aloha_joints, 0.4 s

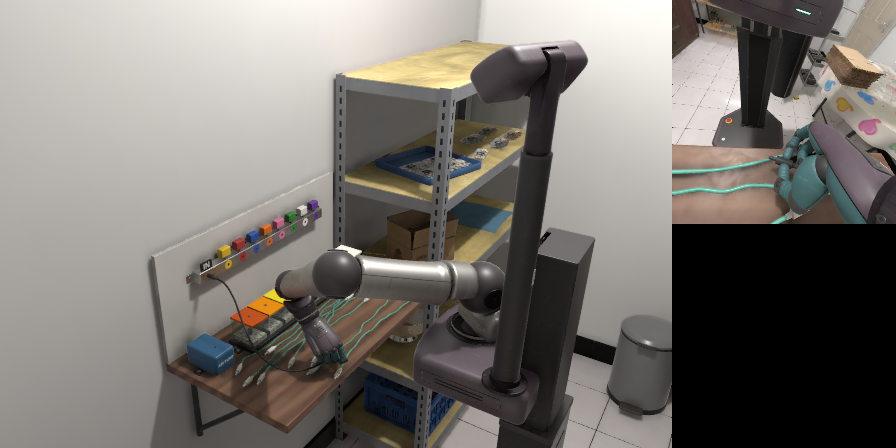R joints -52 75 -58 93 -125 -89 3, 404 70 879, -4 -33 -94, -92 39 -10, 0, tips 18 37 105, 19 58 106, 7 45 62, -10 43 56, -22 42 51. Torso joints 760. Base. Camera -328 1153 1854, 51 -76 -41, -83 -56 0
[-0.907, 1.311, -1.017, 1.628, -2.183, -1.547, 0.054, 0.00, 0.018, 0.037, 0.105, 0.019, 0.058, 0.106, 0.007, 0.045, 0.062, -0.010, 0.043, 0.056, -0.022, 0.042, 0.051, 0.760, 0.000, 0.000, 0.000]

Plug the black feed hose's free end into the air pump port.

[-0.880, 1.120, -1.014, 1.784, -2.009, -1.425, -0.185, 0.00, 0.019, 0.043, 0.102, 0.020, 0.053, 0.104, 0.007, 0.045, 0.062, -0.010, 0.043, 0.056, -0.021, 0.041, 0.051, 0.760, 0.000, 0.000, 0.000]
